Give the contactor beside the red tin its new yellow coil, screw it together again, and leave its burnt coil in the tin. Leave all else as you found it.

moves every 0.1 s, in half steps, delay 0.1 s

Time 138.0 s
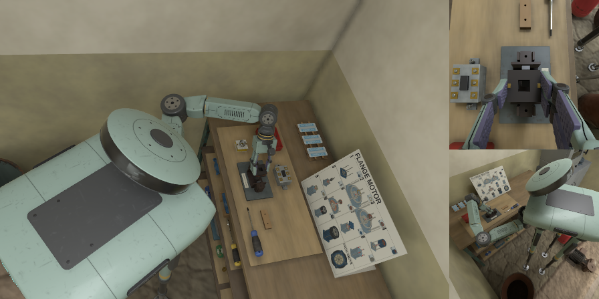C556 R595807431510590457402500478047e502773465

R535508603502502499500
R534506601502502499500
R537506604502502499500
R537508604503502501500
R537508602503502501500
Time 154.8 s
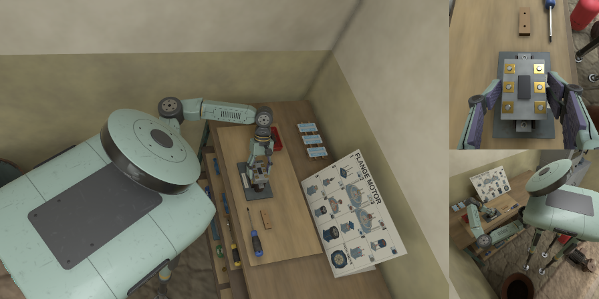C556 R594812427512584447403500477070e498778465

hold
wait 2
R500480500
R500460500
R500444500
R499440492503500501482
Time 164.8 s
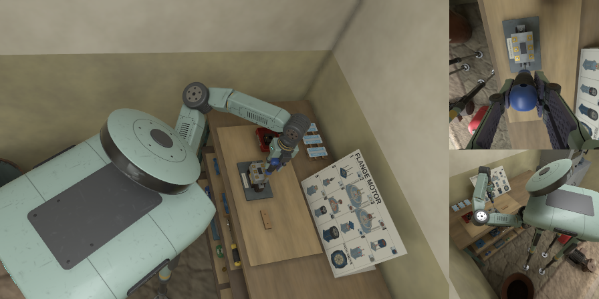C556 R596772414500600501599500510031e522742456

R503504501498608501500e503508503
R504504498498606501500e504504500
R504502498498610501500e507508501
R504504498498608501500e504504500
R504504498498600501500
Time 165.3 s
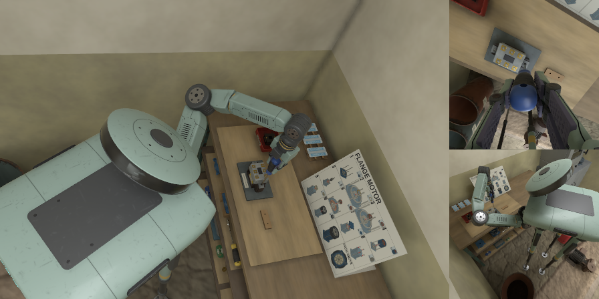C556 R597772415500600501554500416031e524744456

R502504499498562501500
R502502499498522501500
hold
hold
R501504497500548500500e492488497
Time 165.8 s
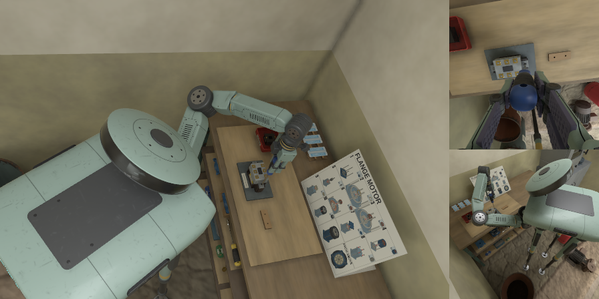C556 R598772415500600500508500400031e526746457

R503504497500596500500e489480494
R502504495500614500500e497490497
R500504496498616501500e504502500
R500504496498616501500e502500499
R500504496500614500500e504506500
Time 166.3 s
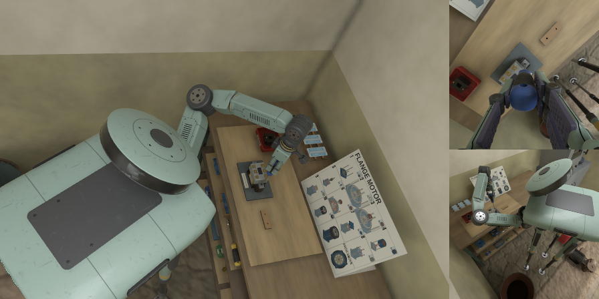C556 R598773414500600500435501424031e525744456

R498504496500616500500e505508502
R498504496500616500500e498500501
R497504497500616500500e496498500
R497504497500614500500e499506503
R497504499500618500500e496500502
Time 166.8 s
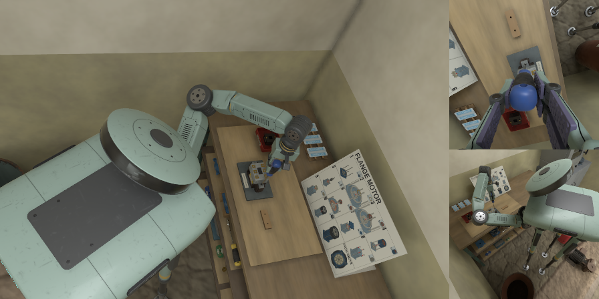C556 R598773413500600500402500520031e525744456

R496504500500614500500e494496501
R496504500500616500500e496504502
R496504502500618500500e496504502
R497504503500618500500e504516505
R497504503500608500500e501514506
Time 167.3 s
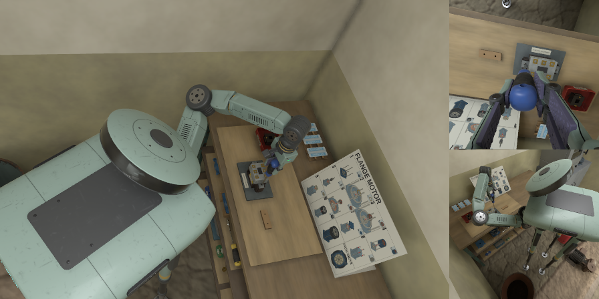C556 R596773413500600500472500596031e524744456

R499504503500568500500e499504503
R500504500500526500500
hold
hold
R500496500
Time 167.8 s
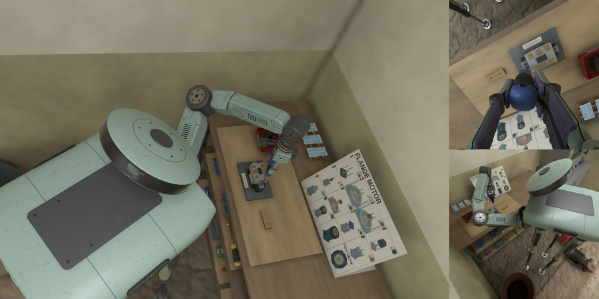C556 R596773413500600501524499597031e525745457

R500490500498490501500
R502490499498450501500
R503494497500406500500e472448481
R503498497502386499500
R504498498499384498500e480464484
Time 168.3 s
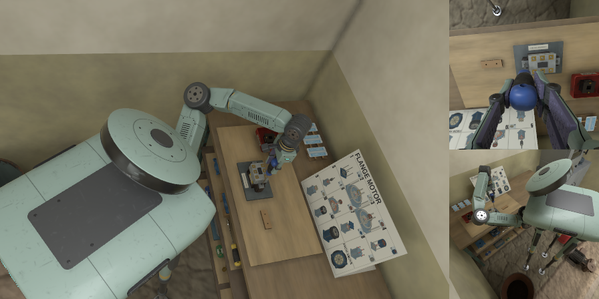C556 R596771413500600500487500599031e522739454

R504500500499382498500e498494496
R504500500500382500500e504498498
R504500500500382500500e504498498
R504498500500382500500e504500500
R505500502500382500500e504502500
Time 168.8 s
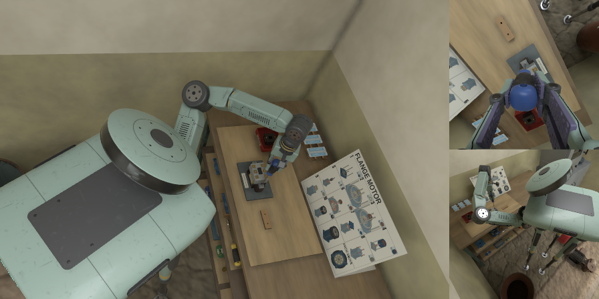C556 R597771413500600500405500532031e520735452

R504500505500380500500e503506503
R502500506500380500500e498500501
R500500504500384500500e496498500
R500500504500380500500e498502501
R500500504502382499500e502506504
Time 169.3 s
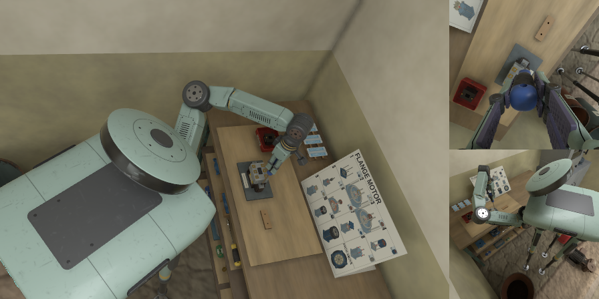C556 R598771414500600500429500430031e521735452

R498500505502380499500e496498500
R497500503500382500500e493496499
R497498503500382500500e496502502
R496498502500380500500e494498501
R496500500500382500500e490492498
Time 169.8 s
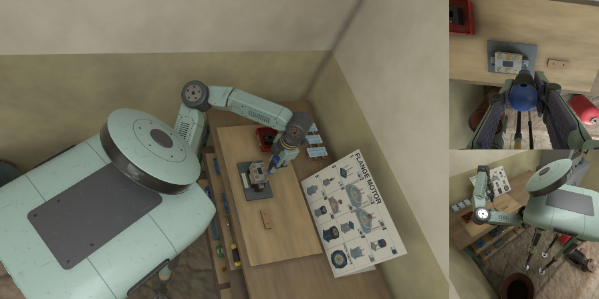C556 R598771415500600500542500409031e520735453

R494500501500384500500e493496499
R494502501500380500500e493498499
R496504500500390500500e493496499
R497508499500428500500e499504503
R499510498500482500500e507518510
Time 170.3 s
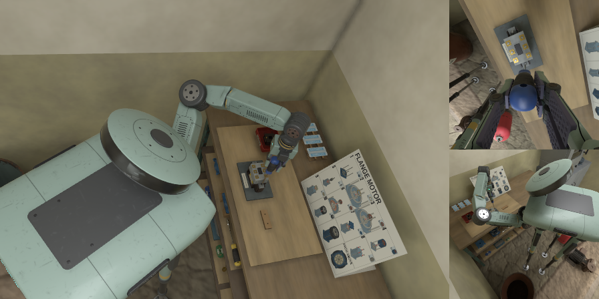C556 R596772415500600500600500491031e518734452

R503508501500546500500e520538517
R505504502498596501500e533552521
R505504502498618501500
R504504500498622501500e519530509
R504504498500620500500e504506500
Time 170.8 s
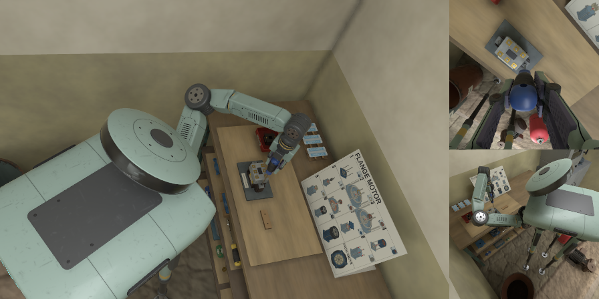C556 R597773415500600500574500433031e523743456

R506504498500620500500e504502500
R506504498498620501500e507506501
R505504496498622501500e502498499
R502504495500620500500e501496497
R502504495500622500500e504504500
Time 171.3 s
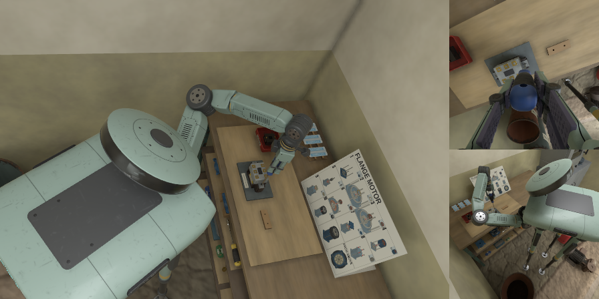C556 R598773414500600500472501404031e525744456

R500504496498620501500e503504501
R500504496498622501500e500500500
R498504494498622501500e501504502
R498504496500618500500e500502500
R497504497498620501500e496498500
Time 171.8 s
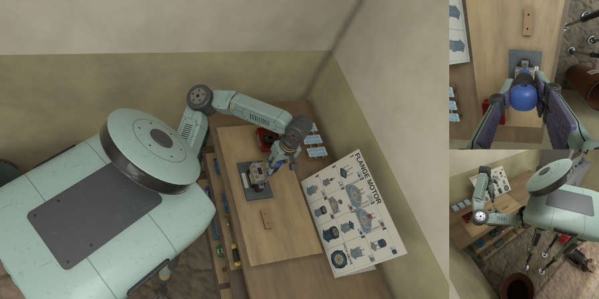C556 R598773413500600500402501482031e525744456

R497504497498622501500e498502501
R495504498500622500500e499506503
R496504500500620500500e496502502
R496504500500622500500e496502502
R496504502500620500500e500508504
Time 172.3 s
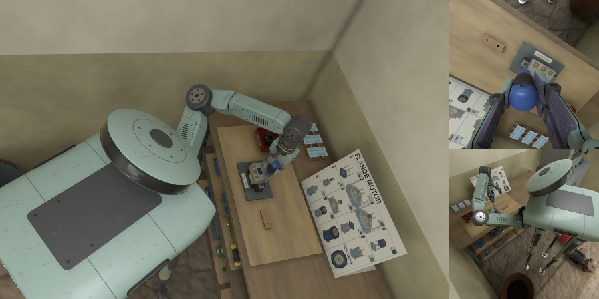C556 R597773413500600500433500574031e524744456

R497504503500622500500e500508504
R497504503498614501500e504516505
R499504503500572500500
hold
hold
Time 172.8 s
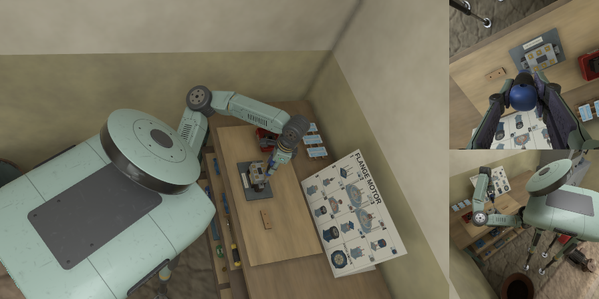C556 R596773413500600500523500597031e525746457

hold
R500496500
R500490500498494501500
R502490499500452500500
R503494497500406500500e475448482
R503498497500386500500
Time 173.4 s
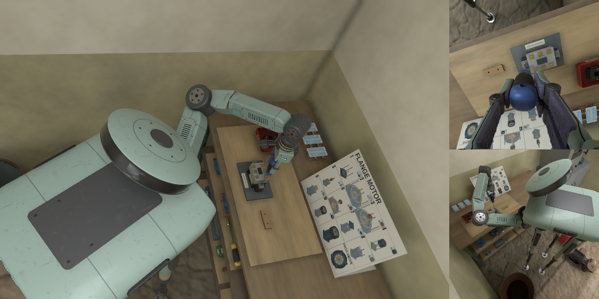C556 R596771413500600500499500600031e524744456

R504500498500382500500e480458483
R504500500500382500500e489476489
R506498499499382498500e498492496
R504498500499382498500e504502500
R504500500500384500500e504502500
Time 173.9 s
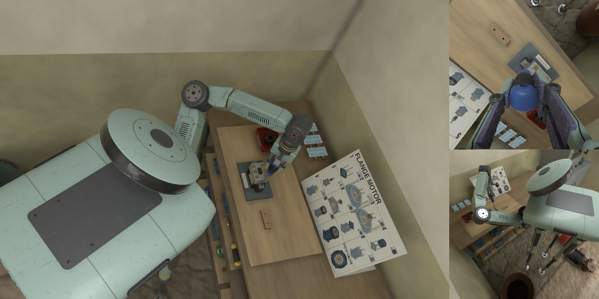C556 R598771413500600500410500543031e520735452

R503500503500380500500e505504502
R503500503500382500500e500500500
R502500506500382500500e500500500
R501500506500380500500e503506503
R500500504500380500500e501504502
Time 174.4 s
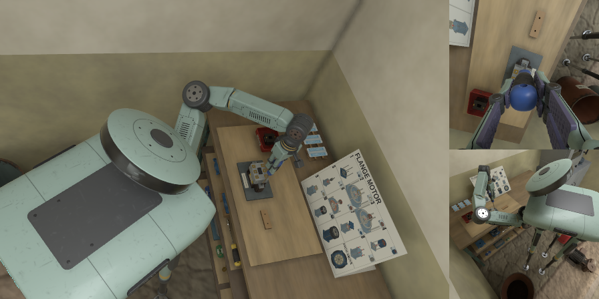C556 R598771414500600500422500438031e521735452

R499500503500384500500e495494498
R497498503500380500500e495496498
R497500503500380500500e496500500
R497500503500380500500e493496499
R497500503500380500500e493496499
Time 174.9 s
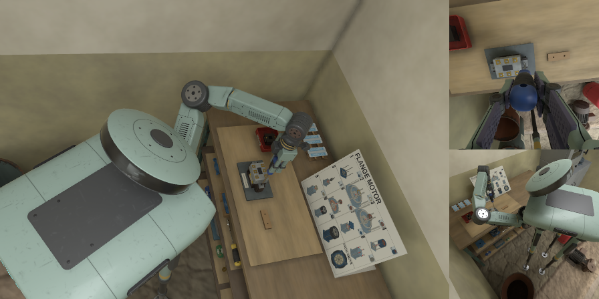C556 R598771415500600500521500402031e520735452

R494500502500382500500e497504503
R494500501500382500500e497504503
R496500500500382500500e493494499
R497504499500388500500e496498500
R497508499500432500500
